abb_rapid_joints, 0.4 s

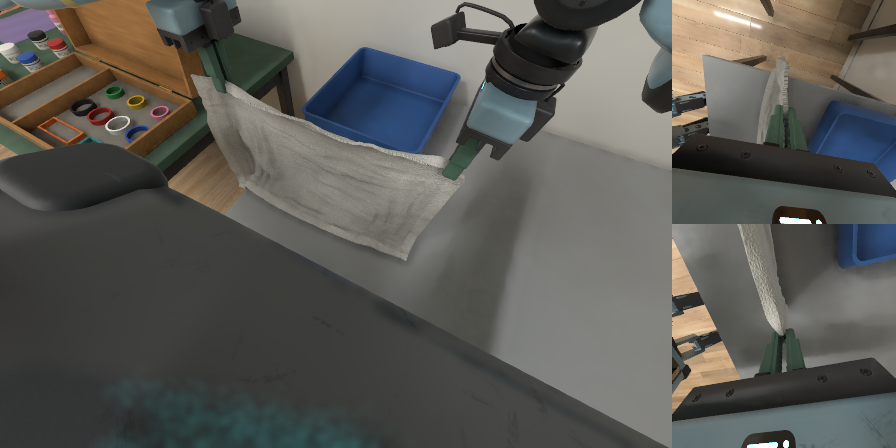R joints 129 15 -90 94 106 -88 -11, 461 6 235, -4 9 -100, 100 0 -4, 8. L joints 131 70 -91 104 -81 103 -54, 454 406 239, -3 0 -100, 100 0 -3, 4. Torso joints 414. Base. Head 29 60. Camera 169 32 503, 44 24 -87, 48 -88 0
T_ROB_R: MoveAbsJ [128.8,14.8,-89.6,93.5,106.0,-88.3,-11.0], vmax, fine, tool0;
T_ROB_R: g_MoveTo 7.5;
T_ROB_L: MoveAbsJ [130.9,70.2,-90.9,104.5,-80.5,102.8,-54.4], vmax, fine, tool0;
T_ROB_L: g_MoveTo 4.5;
Set_torso [413.6];
Set_base [0.0,0.0,0.0];
Set_head [28.5,60.2];

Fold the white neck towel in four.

T_ROB_R: MoveAbsJ [125.7,13.8,-90.7,87.1,104.6,-88.5,-16.7], vmax, fine, tool0;
T_ROB_R: g_MoveTo 8.0;
T_ROB_L: MoveAbsJ [127.6,65.3,-91.9,98.1,-81.9,101.0,-56.2], vmax, fine, tool0;
T_ROB_L: g_MoveTo 1.8;
Set_base [-0.1,0.0,0.0];
Set_head [28.4,60.2];
